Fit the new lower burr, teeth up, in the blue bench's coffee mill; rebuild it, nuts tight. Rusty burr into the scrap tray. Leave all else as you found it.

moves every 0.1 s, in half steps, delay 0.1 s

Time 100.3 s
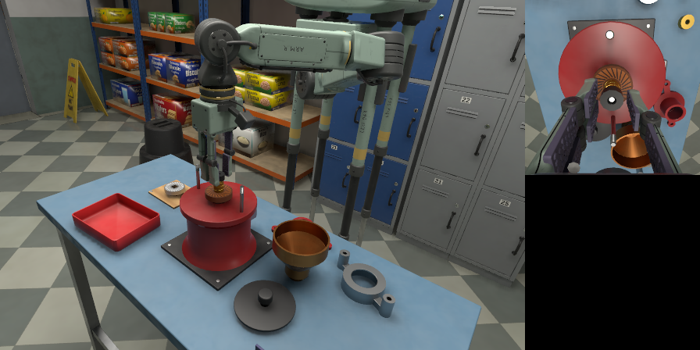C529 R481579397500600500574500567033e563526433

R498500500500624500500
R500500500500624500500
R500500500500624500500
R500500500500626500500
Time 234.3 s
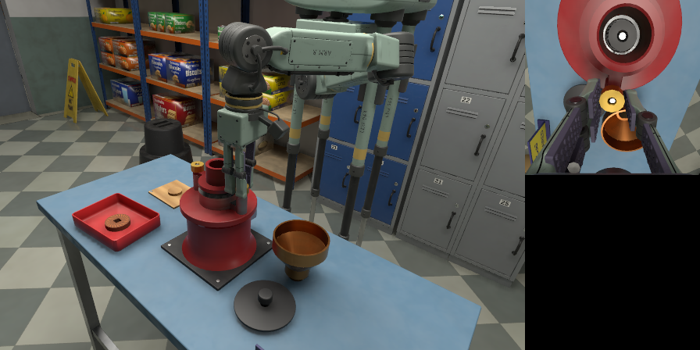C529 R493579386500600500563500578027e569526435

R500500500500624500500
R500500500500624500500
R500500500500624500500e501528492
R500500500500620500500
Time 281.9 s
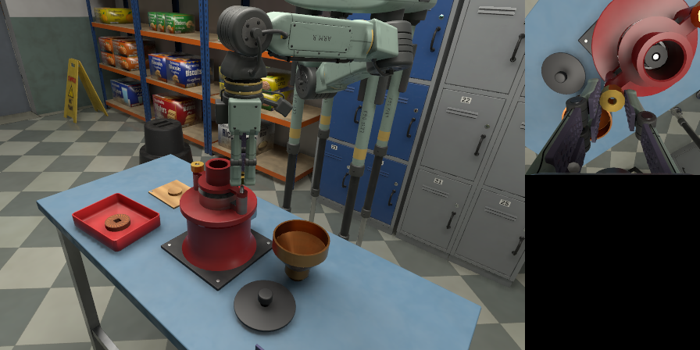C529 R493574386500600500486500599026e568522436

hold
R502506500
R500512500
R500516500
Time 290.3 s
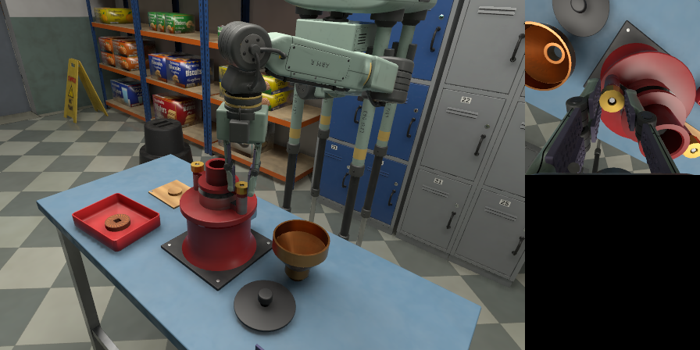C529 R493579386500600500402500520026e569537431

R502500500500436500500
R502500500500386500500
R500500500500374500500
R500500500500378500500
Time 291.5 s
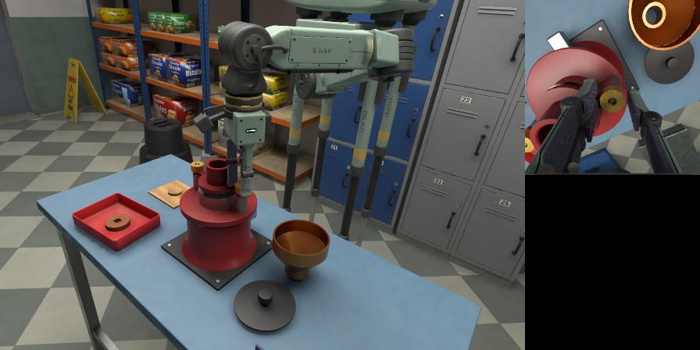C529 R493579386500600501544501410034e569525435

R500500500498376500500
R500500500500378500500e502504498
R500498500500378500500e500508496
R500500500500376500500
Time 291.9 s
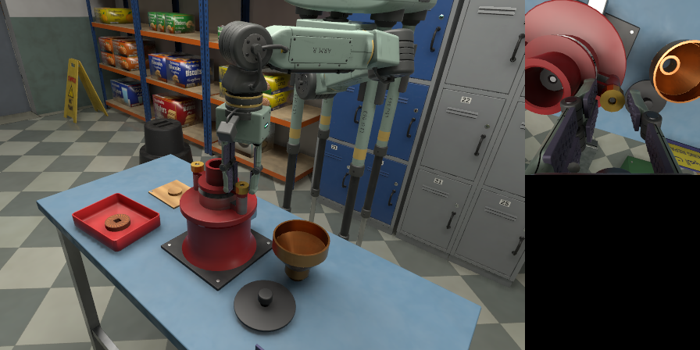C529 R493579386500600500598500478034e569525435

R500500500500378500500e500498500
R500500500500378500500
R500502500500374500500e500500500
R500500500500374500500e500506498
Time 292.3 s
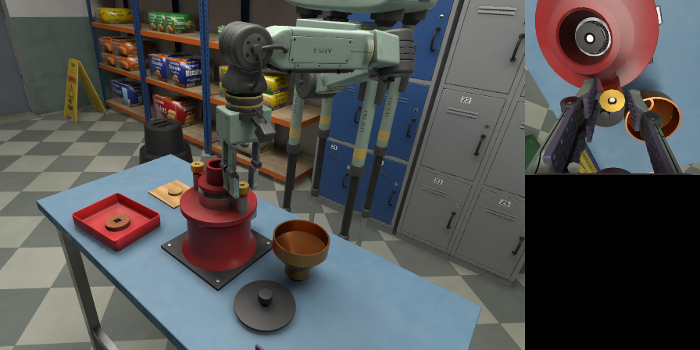C529 R493579386500600500578500562034e569525435

R500500500500376500500
R500500500500376500500
R498498500500388500500
R500500500500426500500
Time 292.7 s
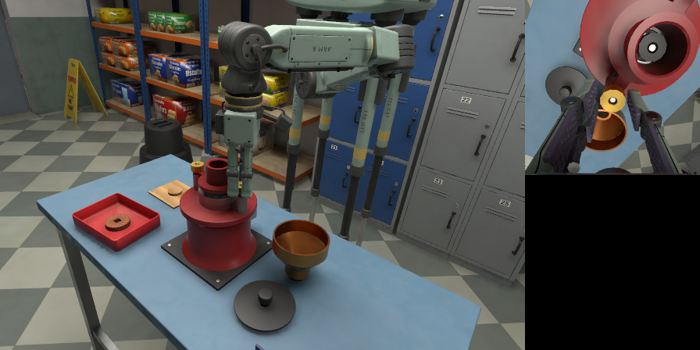C529 R493579386500600500501500600034e569523436

R500500500500470500500
hold
hold
R500500500500550500466
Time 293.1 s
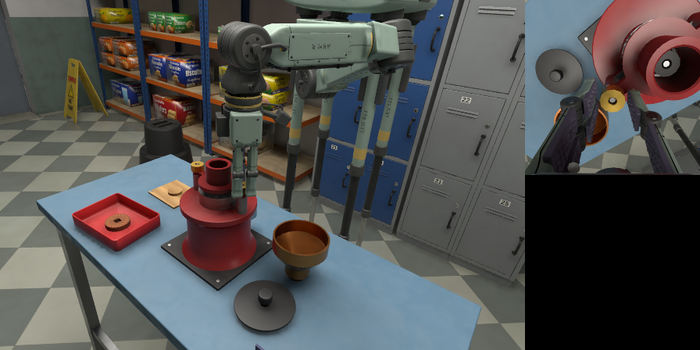C529 R493579386500600500478500598034e568521436

R500500500500600500500e505530488
R500502500500622500500
R500502500500624500500
R500502500500624500500
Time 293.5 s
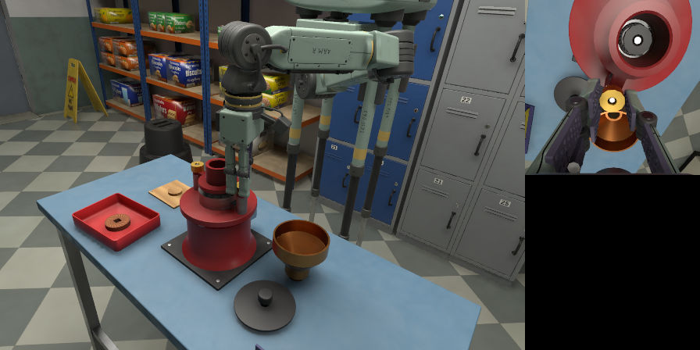C529 R493579386500600500544500590027e569525435

R500502500500624500500
R500500500500626500500
R500500500500624500500
R500500500500624500500
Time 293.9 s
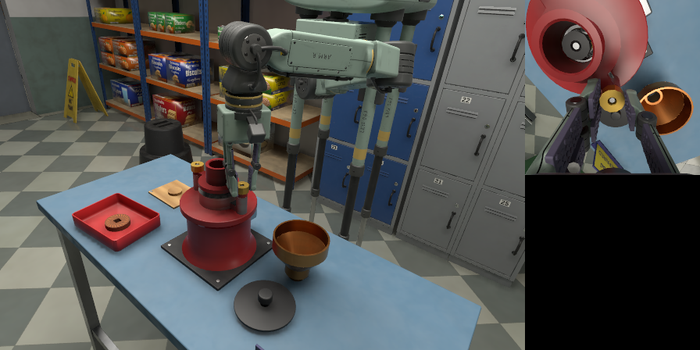C529 R493579386500600500598500522026e570530433

R500500500500624500500
R500500500500622500500
R500500500500624500500
R500500500500622500500
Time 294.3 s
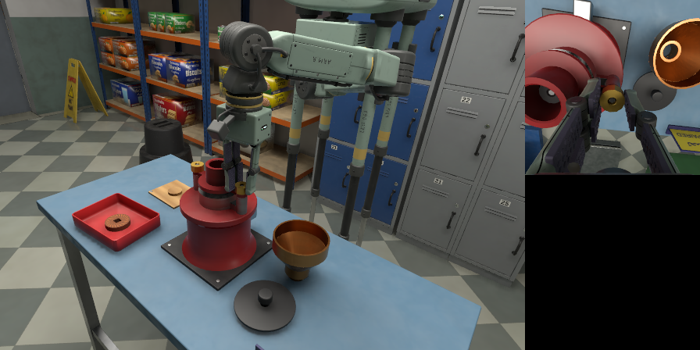C529 R493579386500600500584500446026e570534432

R500500500500626500500
R500500500500624500500e498498500
R500500500500626500500
R500500500500624500500
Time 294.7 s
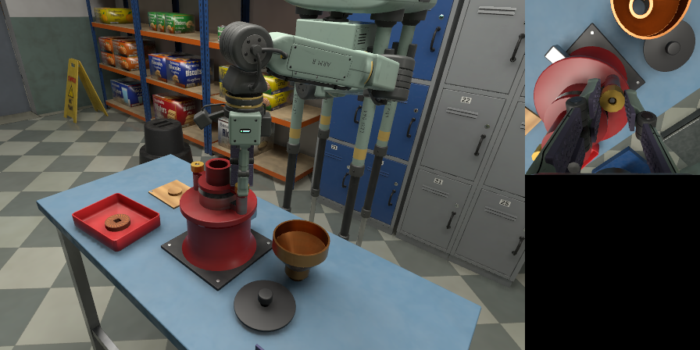C529 R493579386500600500500500400026e570536431

R500500500500624500500
R500500502500622500500e502486504
R500500502500624500500
R500500500500624500500
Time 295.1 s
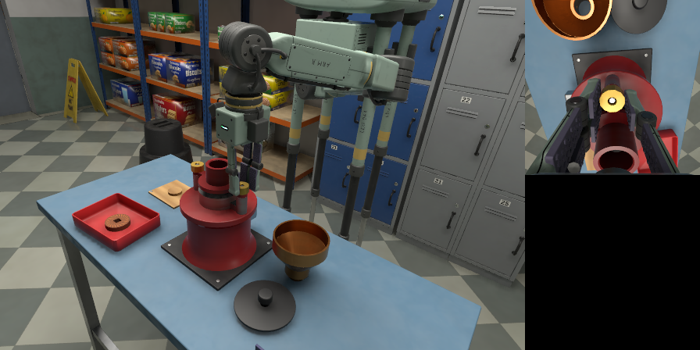C529 R493579386500600500422500437026e569536431

R500500500500624500500
R500500500500622500500e500492502
R500500500500608500510e504482506
R500500500500522500508
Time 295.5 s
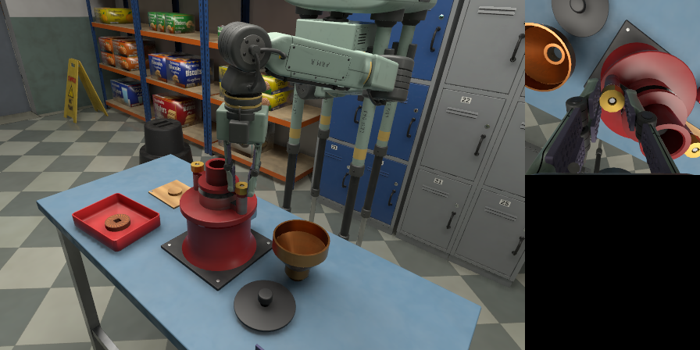C529 R493579386500600500401500511026e569536431

R502500500500434500500
R500500500500386500500
R500500500500380500500
R500500500500378500500
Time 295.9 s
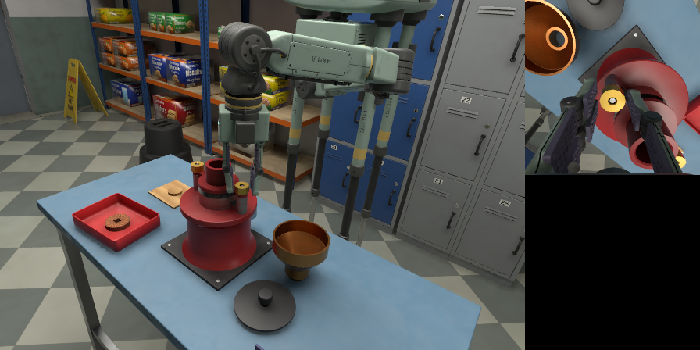C529 R493579386500600501403500476034e569533432

R500500500500374500500
R500500500500378500500
R500500500500376500500
R500500500500376500500
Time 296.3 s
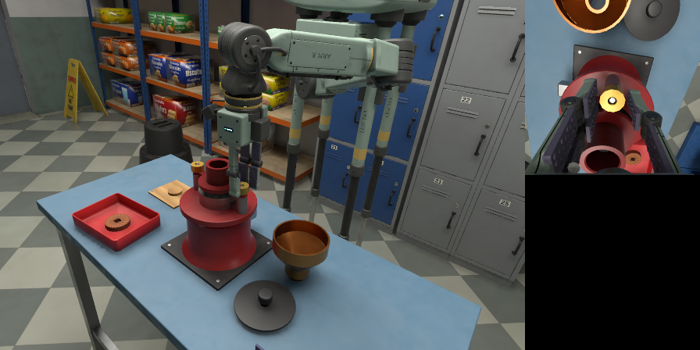C529 R493579386500600501448501415034e569529433

R500500500500378500500
R500500500500376500500e502494502
R502500500500376500500
R500500500500378500500e502504500
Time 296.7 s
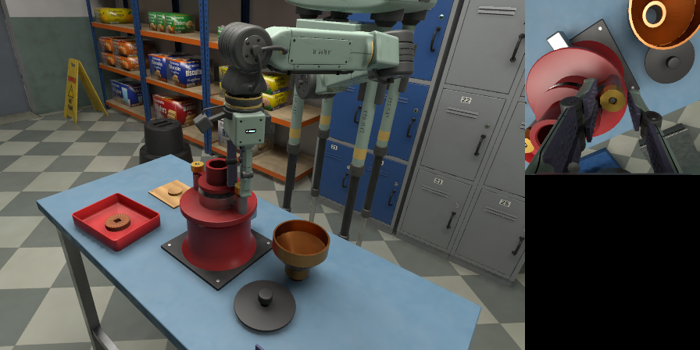C529 R493579386500600500545501411034e569525435

R500498500500378500500e502504500
R500500500500378500500
R500500500500376500500e500500500
R500500500500376500500
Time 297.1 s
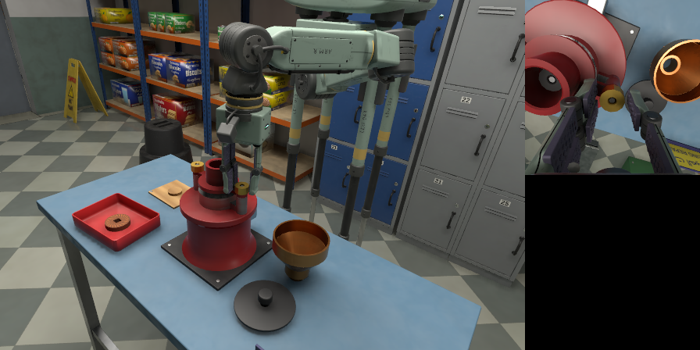C529 R493579386500600500598500478034e569525435

R500502500500376500500e500500500
R500498500500378500500e500506496
R500500500500374500500
R500500500500376500500e498496500
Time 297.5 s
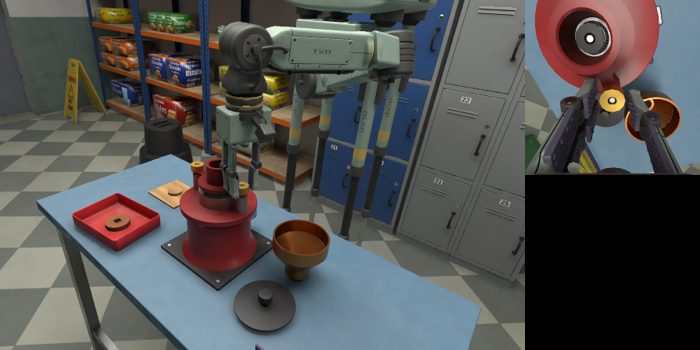C529 R493579386500600500578500563034e570525435

R500500502500394500466e500506498
R500500502500476500500
R500500500500564500500
R500500498500614500500
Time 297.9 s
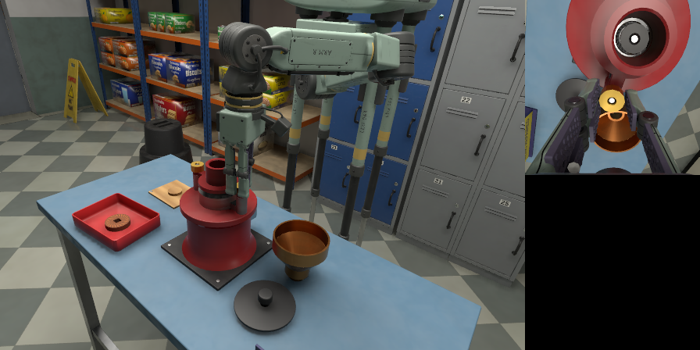C529 R493579386500600500546500589027e570526435

R500500500500622500500
R500500500500624500500
R498500500500624500500
R498500500500624500500
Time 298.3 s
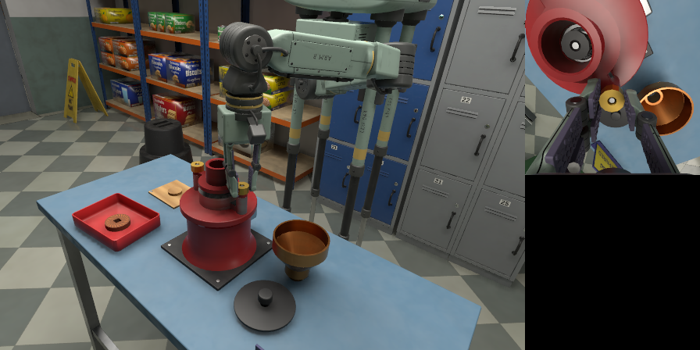C529 R493579386500600500598500522026e570530433

R500500500500622500500
R500500500500624500500
R500500500500622500500
R500500500500622500500
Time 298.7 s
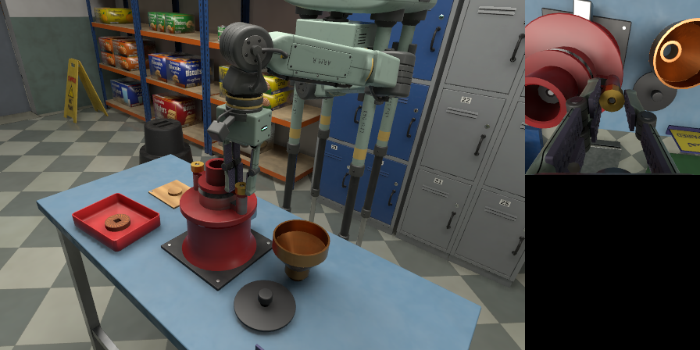C529 R493579386500600500578500438026e570534432

R500500502500624500500e500500500
R500500502500624500500
R500500502500622500500
R500500502500622500500
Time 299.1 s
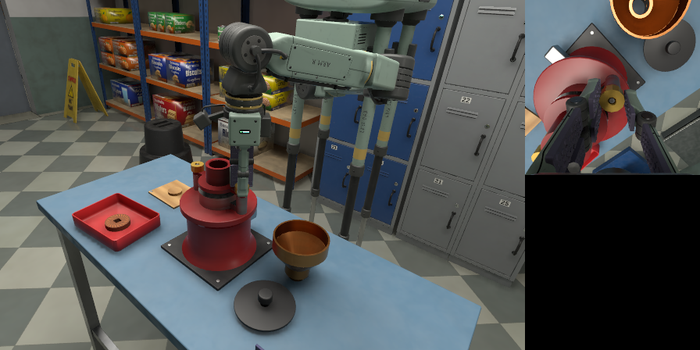C529 R493579386500600500501500400026e570536431

R500500502500626500500e500494502
R500500502500626500500e502486504
R500500500500624500500
R502500500500624500500
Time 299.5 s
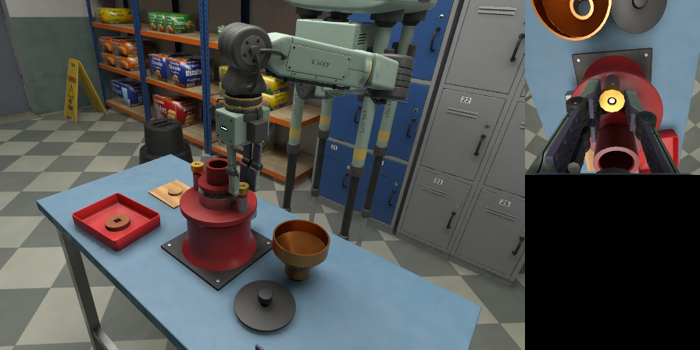C529 R493579386500600500422500437026e569536431

R502500500500624500500
R500500500500624500500e504490504
R500500500500616500500
R500500500500576500500
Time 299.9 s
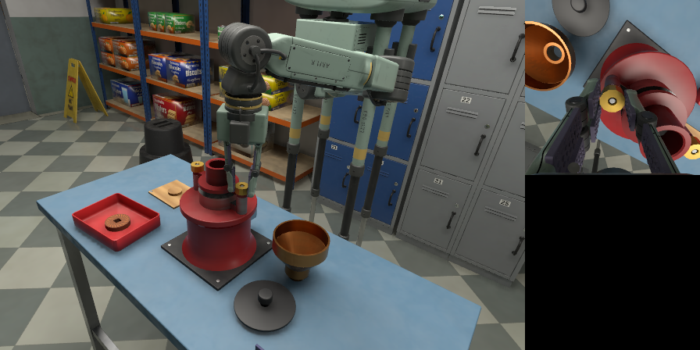C529 R493579386500600500402500519026e569537431

R500500500500534500500
R500500498
hold
R500500500500510500500
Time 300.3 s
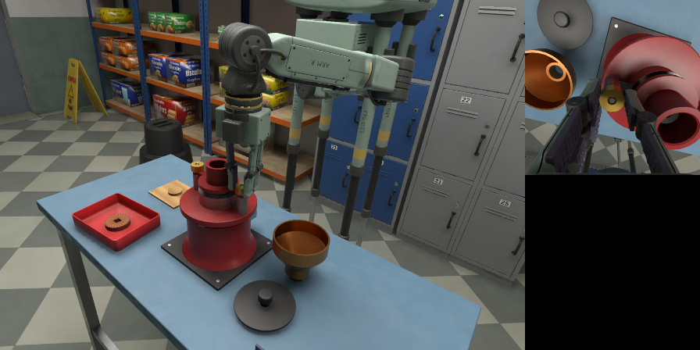C529 R493579386500600500409500541026e569537431

R500500500500548500500
R500500500500582500500
R500500500500566500500
R500500500
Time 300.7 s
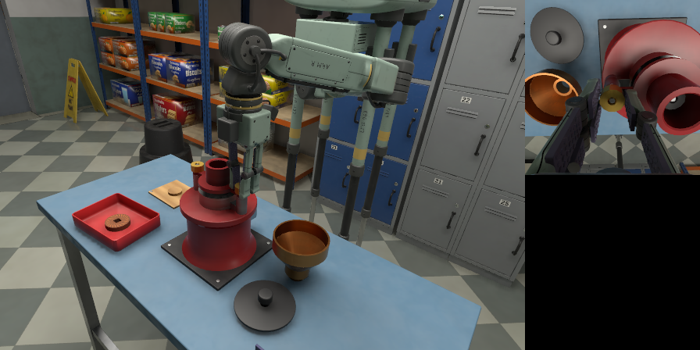C529 R493579386500600500429500571027e569538431

hold
hold
R500500500498504500510
R500500500498504500508
hold
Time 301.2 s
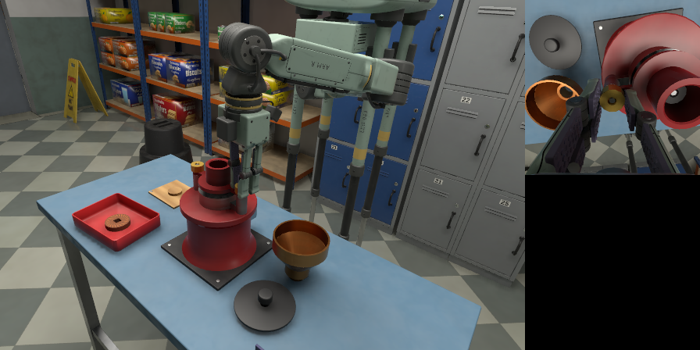C529 R493579386500600500433500574026e569538431

hold
hold
hold
R500492500
R500478500
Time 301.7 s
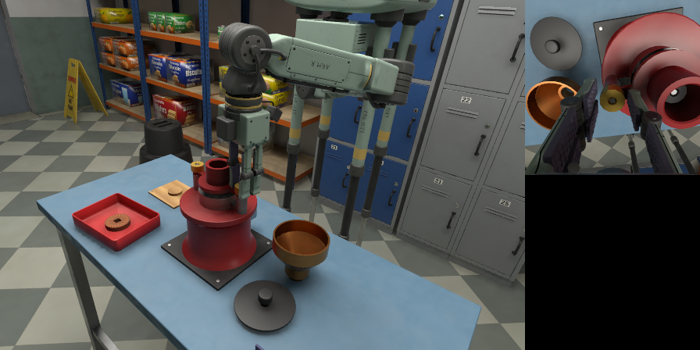C529 R493579386500600500434500575034e569538431

R500460500
R500444500
R508446497500494500540
R523460492500486500540
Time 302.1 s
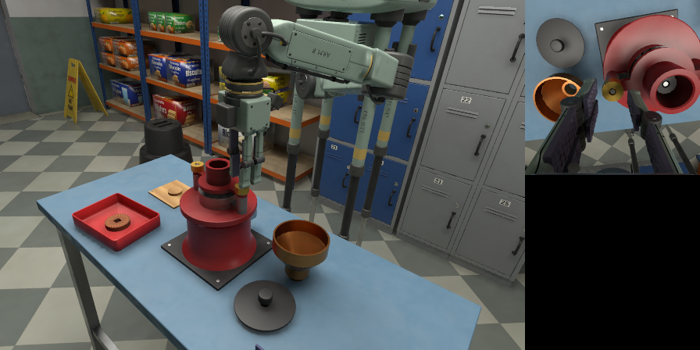C529 R493572386500600500434500575034e568534431

R545484485500478500540
R564512479502472500540
R576530476502466500540
R580538474500464500540
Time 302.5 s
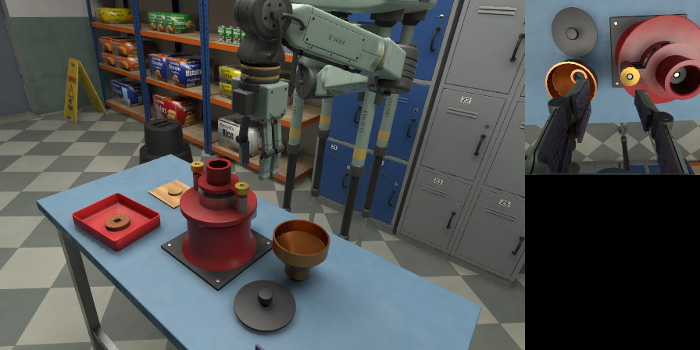C529 R502568384500600500424500565055e573532433

R576540476500466500540e553512518
R564542479500470500540
R547552484500472498538
R533570489500470498500
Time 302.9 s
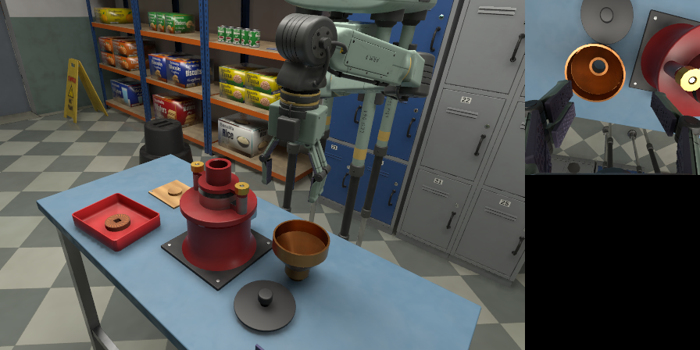C529 R517576379500600500411500545091e583535437

R521582494500468500500
R516584495500468500500
R510570497500476500500
R504552498
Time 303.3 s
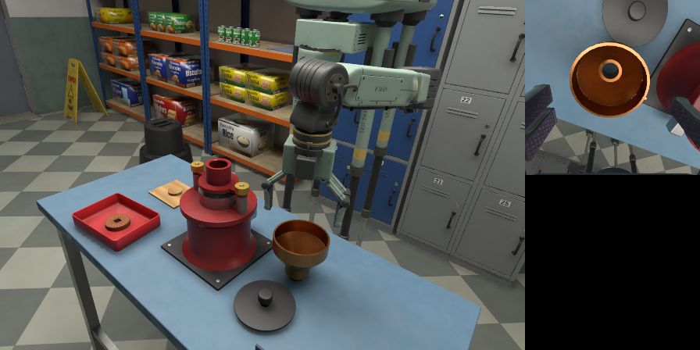C529 R523592377500600500403500524120e588543438

R500528500498496500500
hold
R502502500500500500500
hold
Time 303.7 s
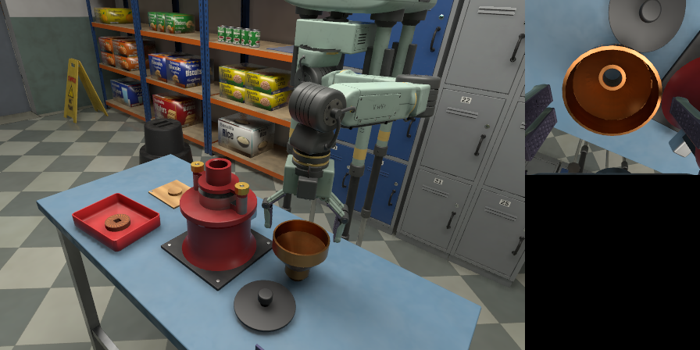C529 R523599377500600500402500518120e589546438

R500500500
R500510500
R500530500
R500540500
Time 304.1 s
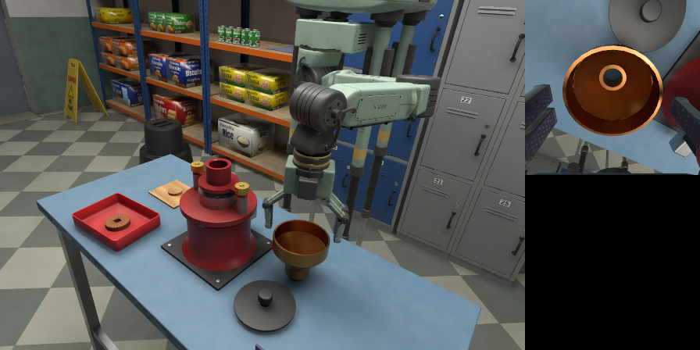C529 R523600377500600500402500518120e590547438

R500536498
R500524500
hold
hold
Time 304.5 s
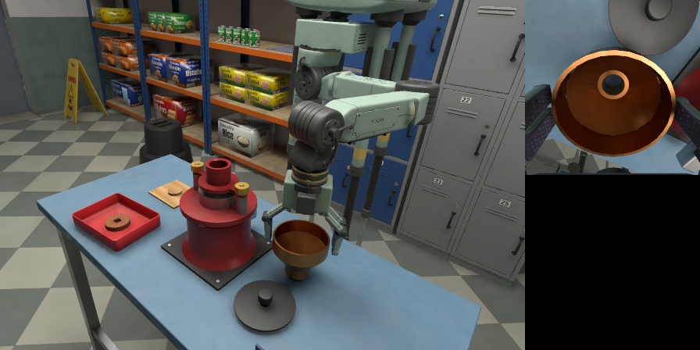C529 R524607377500600500402500518120e590550438

R500500500500500500460
R500500500500500500460
R500500500500500500460
R500500500500500500460
